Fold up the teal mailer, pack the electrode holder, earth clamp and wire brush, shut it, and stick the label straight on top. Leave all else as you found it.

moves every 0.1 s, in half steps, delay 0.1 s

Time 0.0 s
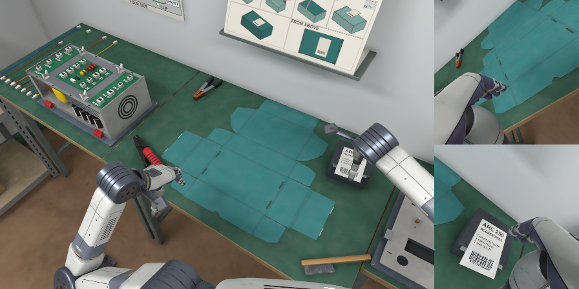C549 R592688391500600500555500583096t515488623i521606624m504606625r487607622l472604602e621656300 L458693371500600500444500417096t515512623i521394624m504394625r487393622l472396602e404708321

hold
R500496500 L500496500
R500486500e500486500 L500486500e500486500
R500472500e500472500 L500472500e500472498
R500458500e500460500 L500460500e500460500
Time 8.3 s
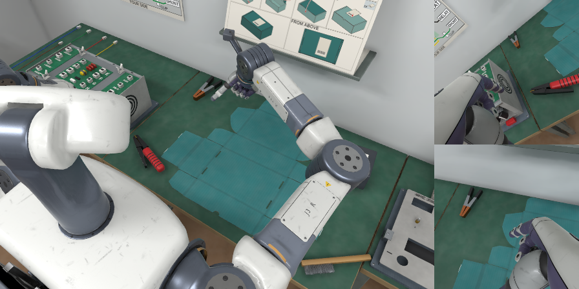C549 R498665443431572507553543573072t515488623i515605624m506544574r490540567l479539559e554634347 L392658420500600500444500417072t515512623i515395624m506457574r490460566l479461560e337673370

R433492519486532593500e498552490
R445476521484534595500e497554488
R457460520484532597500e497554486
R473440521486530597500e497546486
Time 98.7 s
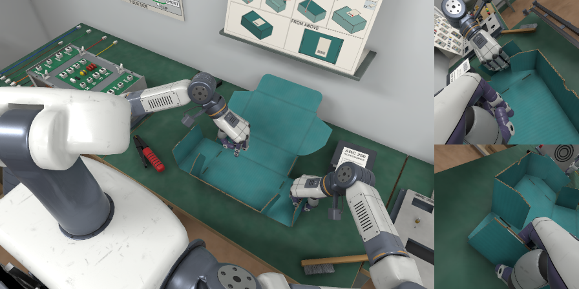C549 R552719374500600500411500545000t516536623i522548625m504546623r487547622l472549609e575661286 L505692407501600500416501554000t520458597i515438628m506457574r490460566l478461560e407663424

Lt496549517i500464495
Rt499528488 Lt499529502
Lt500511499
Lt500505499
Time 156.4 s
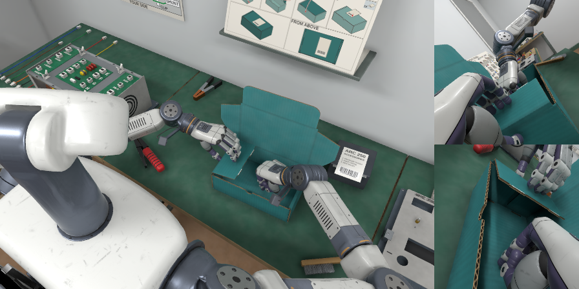C549 R527722394491599511434486574000t521544580i518546624m506544575r490540566l478538559e571668295 L500704410549583474427555540046t515484624i521424625m504423625r488426622l473424609e385683408

Ri498508502 L506522500517502531500t500495500i500502500m500503500r500502500l500502500
L506526498515502529500t500495500i500502500m500503500r500502500l500502500
L506528498515502527500i500502500m500503500l500502500
L506528500513502525500t500495500i500503500m500503500r500503500l500503500
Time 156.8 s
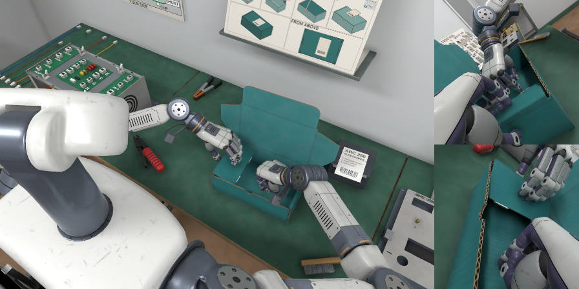C549 R527722394491599511434486574000t521544580i517546624m506544575r490540566l478538559e571668295 L500708410528595485417532546036t515479624i521428625m504427625r488430622l473428609e389677414

Ri498509502 L506528500513502523500r500501500e529484517
L506528500511504520500t500495499i500503500m500502500r500501500l500503500
L506526500509502516500t500493499i500503500m500503500r500502500
Ri498510503 L506526500507502514500t501491499i500504500l500502500
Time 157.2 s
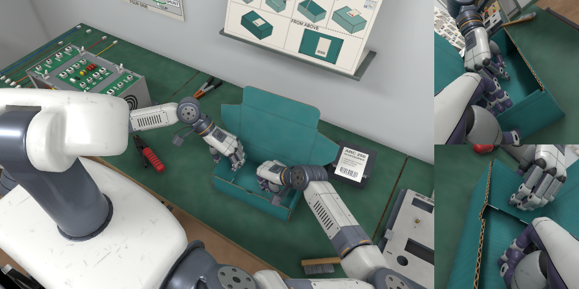C549 R527722394491599511434486574000t521544580i517546624m506544575r490540566l478538559e571668295 L500713410511599494414513550032t515477624i521431625m504430625r488432622l473431609e395674417

L504518500504500508500t501490499m500503500l500502500
Lt501489498i500504500m500503500r500502499l500502500
Ri498510503 Lt501489498l500502500
Lt501493499i500502500
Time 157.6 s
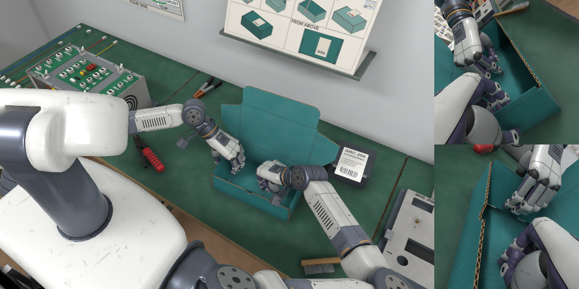C549 R527722394491599511434486574000t521544580i517547624m506544575r490540566l478538559e571668295 L500716410505600498414505550028t515476624i521433625m504433625r488434622l473433609e398673418

Lt501496500i501500500m500501500r500499500
L502508502t501490498i500502499
Ri498510503 L498514504500500504500t502482495i500507498m500503498r500501500
L492518508502500508500t502480495m500504499
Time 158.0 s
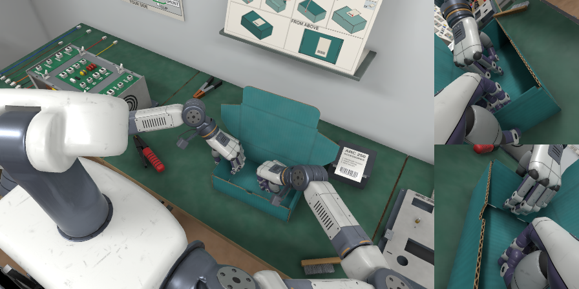C549 R528722394491599511434486574000t521544580i517548624m506544575r490540566l478538559e571668295 L500716410505600498414505550027t515476624i521434625m504433625r488434621l473435609e398673418

L490518508t502481495i500509498m500506498l500502500
Ri498508502 L490516508502500504500i500510498m500507499r500502500
Ri498508502 L490516508t502485496i499512497m500508498r500503499
Ri498509503 L490514508t502486496i499513496m500508497r500504499l500502500
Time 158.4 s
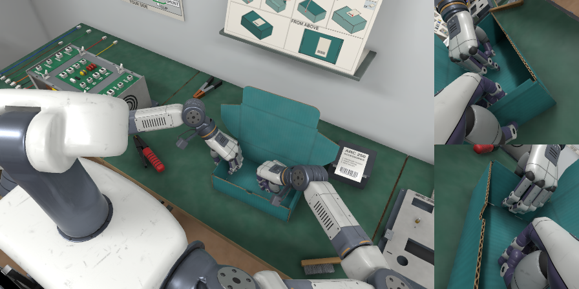C549 R528722394491599511434486574000t521544580i517548624m506544575r490540566l478538559e571668295 L498718411501600500414501550016t515466622i521435625m504435625r488435621l473436609e397673418

Ri498508503 L492516508t502486496i499513496m500509497r500504499
L494516506t502487496i500514496m500509497r500504499l500502500
L494514506t502487496i500514496r500504499
Ri499507502 Lt502485495i500514495m501508497l500502500
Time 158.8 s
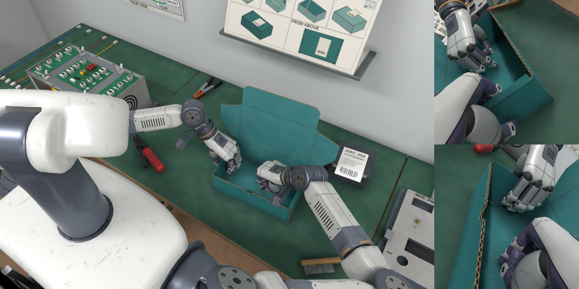C549 R528722394491599511434486574000t521544580i517549624m506544575r490540566l478538559e571668295 L497719412501600500414501551009t515462621i521439624m504438624r488438621l473438609e397673418

Ri498508502 Lt502484494i499515495m501509497r500503499l500502500
Lt502484494r501504499
Lt502482493i499516494m500510497l500502499
Ri499507502 Lt503481492i499517493m500510496l500502499
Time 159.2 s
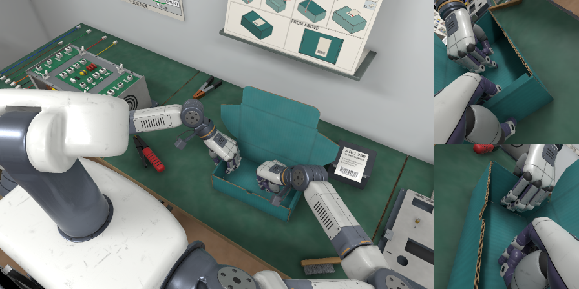C549 R528722394491599511434486574000t521544580i517549624m506544575r490540566l478538559e571668295 L497719412501600500414501551006t515461621i521440624m504440624r488439620l473440609e396673418

Ri499506502 Lt503480492i499517493m500511496r500504499
Ri499504502 Lt503479491i499518493
R502500502500510500500i499503501 L500512504
R502478506502524502500i499502501 L502510502t503477489i499519492m501511495r500504499
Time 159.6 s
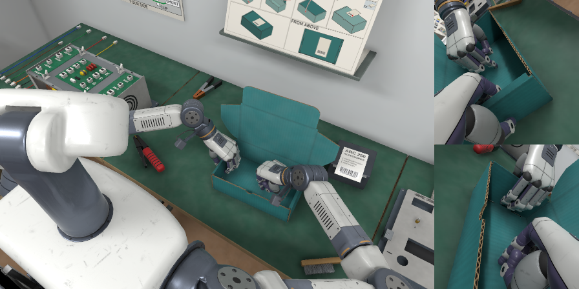C549 R528722394491599511435486575000t521544580i517548624m506544575r490540566l478538559e571668295 L496719412501600500414501551003t515460621i521442624m503441624r488441620l473441609e396673418

R500454510506532504500 L502510502
R496442508508532504500i500498500
R484442505508532504500i500497499
R470444503508532506500
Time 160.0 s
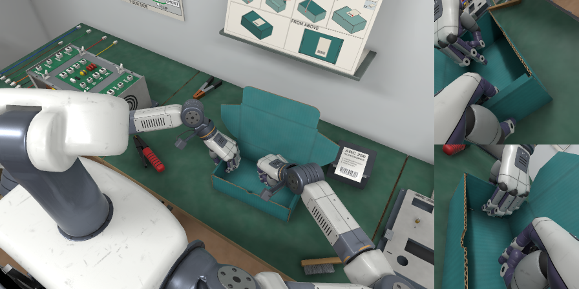C549 R527712395492598517453481586000t521544580i517550625m506544575r490540566l478538559e572667291 L497719412501600500414500551003t515461621i517443624m504442624r488442620l473441609e397673418

R450446500510532506500i500499500
R434446497512532503500
R422448498514530503500
R418454502514528503500
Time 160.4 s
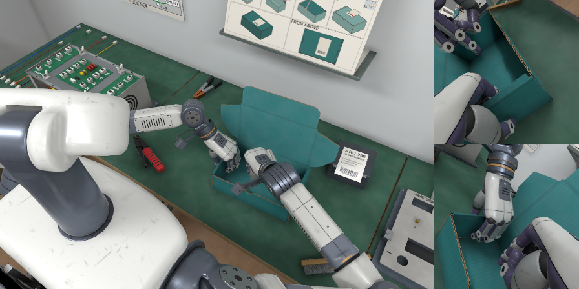C549 R515700395494596527475472593000t521544580i517548624m506544575r490540566l478538559e569672290 L497719412500600500414500551003t515461621i517443624m504442624r488442620l473441609e397673418

R412470512510524504500
R411492524504518502500e433556573
R425516527502512500500e441544561
R449534522500508498500
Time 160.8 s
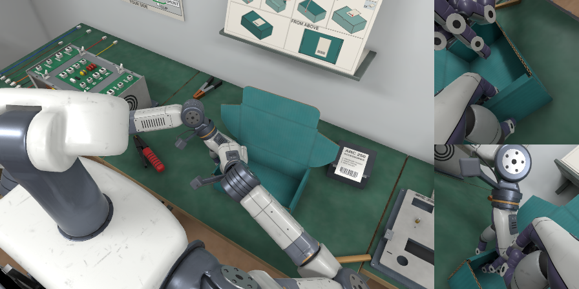C549 R497695398497594534491466594000t521544580i517548625m506544575r490540566l478538559e558684301 L497719412500600500414500551003t515461621i517443624m504442624r488442620l473441609e397673418

R472532511
R492516504500500500500
R500504502
hold
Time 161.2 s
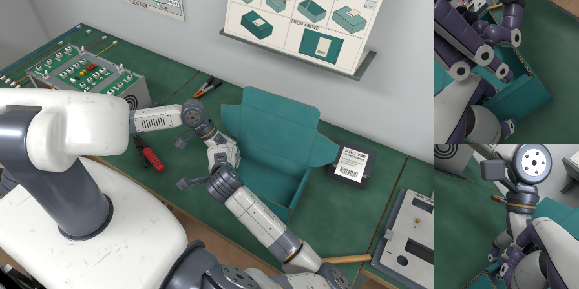C549 R491699400498594534493466594000t521544580i517548625m506544575r490540566l478538559e551689305 L497719412500600500414500551003t515461621i517443624m504442624r488442620l473441609e397673418

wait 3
R504502504
Lt503477490i503519492m501510495r500504499
hold
hold
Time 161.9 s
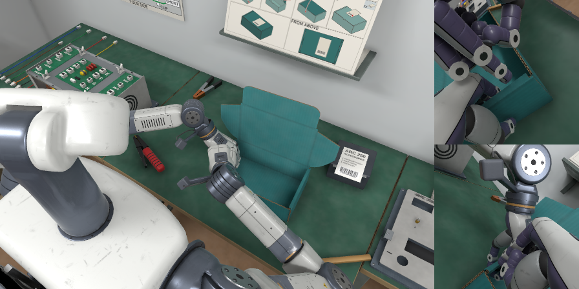C549 R492699400498594534493466594000t521544580i517548625m506544575r490540566l478538559e551689305 L497719412501600500414500551003t516461622i523443624m504442624r487442620l473441609e397673418

R502502502 Li495515493
R502504500
R502514500
R504520500500498502500
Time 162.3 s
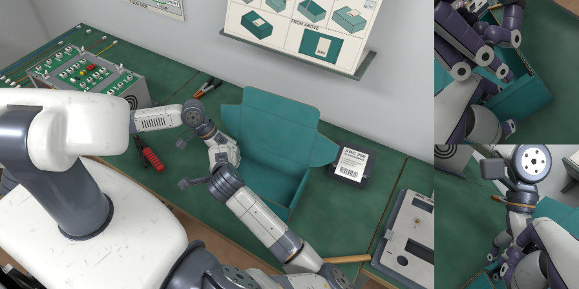C549 R492700400498594534493466594000t521544580i517548625m506544575r490540566l478538559e551689305 L497719412501600500414500550003t516461622i523443624m504443624r487442620l473441609e397673418

R504520500 Li497517492r501504499
R502514500
R502518500
R502524502 Li500518492r501505498
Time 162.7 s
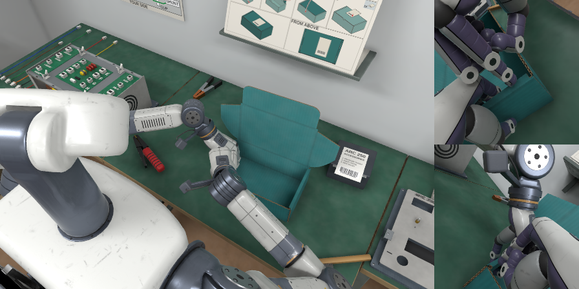C549 R492702400497594535492465593000t521544580i517549625m506544575r490540566l478538559e551690303 L497719412501600500414500551003t515461622i520443624m504443624r487442621l473441609e397673418

R504530502i500499500 L500514502
R504536502 L500516502
R504542502 L500518502498500502500
R504544502 Lt501476490i496516492
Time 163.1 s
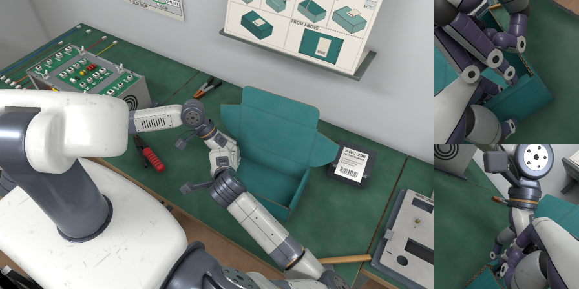C549 R492702400496593537492463593000t521544580i517548625m506544575r490540566l478538559e551690302 L497719412501600501414500550003t516462622i524444624m504443624r488443621l473441609e397673418

R506548502 L500520500
hold
R506548504i500498499 L500520502
hold
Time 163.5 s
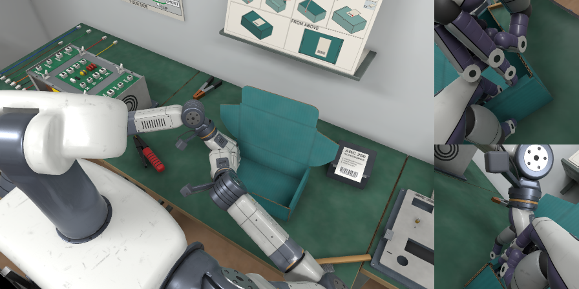C549 R492703399496593538492462592000t521544580i517549625m506544575r490540566l478538559e551691301 L497719412500600501414500550003t515462622i522444624m504443624r488443621l473441609e397673418

hold
hold
L500514502t502477490i498516493
L500508502t501488496i499508497m500504498r500502499
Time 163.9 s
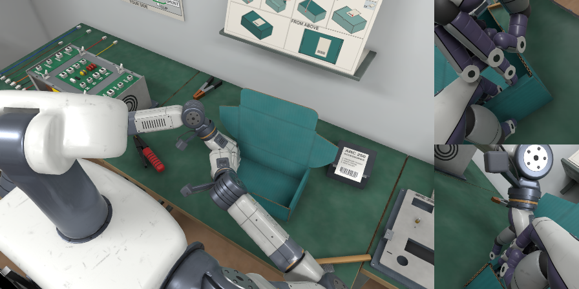C549 R492703400496593538492462592000t521544580i517548624m506544575r490540566l478538559e551691301 L497720412500600501414500550003t515462622i522444624m504443624r488443620l473441609e397673418

R506544502i500499500 L500502502t500501500i500499500m500499500r500499500
L500500502t500502500i500498500m500498500r500498500l500497500
R506542500 L500498502t500504500i500496500m500496500r500496500l500495500
Ri500499500 Lt500506500i500494500m500494500r500493500l500491500
